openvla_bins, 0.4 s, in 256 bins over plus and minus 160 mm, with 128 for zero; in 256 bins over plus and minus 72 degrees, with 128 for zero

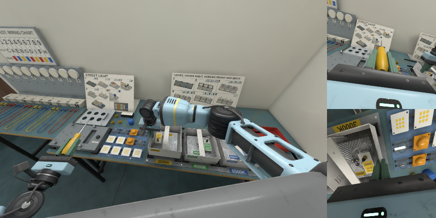R -70 156 646, -1 75 66, -99 -9 9, 2. L -387 140 468, 4 -67 74, 100 2 -3, 26. Base. Head -8 42. Camera 638, 0 -74 -67

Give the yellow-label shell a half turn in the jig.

128 140 138 128 128 128 0 128 128 128 128 128 128 1 128 128 128 128 128
